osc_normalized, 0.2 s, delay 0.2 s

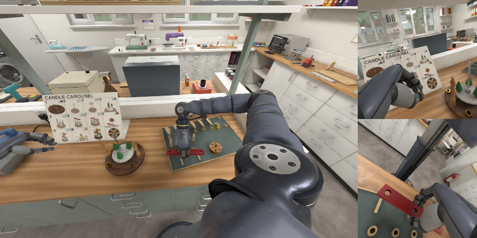R 347 -303 89, 0 0 -100, -75 67 0, 25, tips 16 26 125, 24 66 125, 6 66 125, -10 43 55, -22 42 51. L 685 152 212, -9 -62 -78, -69 60 -40, 5, tips 15 -37 125, 21 -57 126, 4 -57 126, -12 -57 122, -28 -60 109. Base. Head -41 43. Camera 112 -55 637, 55 -48 -68, -66 -75 0

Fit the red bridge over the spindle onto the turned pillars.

[0.064, 0.070, 0.052, -0.003, 0.003, -0.212, 0.79, 0.000, 0.000, 0.000, 0.000, 0.000, 0.000, 0.000, 0.000, 0.000, 0.000, 0.000, 0.000, 0.000, 0.000, 0.000, 0.000, 0.000, 0.000, 0.000, 0.000, 0.000, 0.89, 0.000, 0.000, 0.000, 0.000, 0.000, 0.000, 0.000, 0.000, 0.000, 0.000, 0.000, 0.000, 0.000, 0.000, 0.000, 0.000, 0.000, 0.000, 0.000, 0.000]
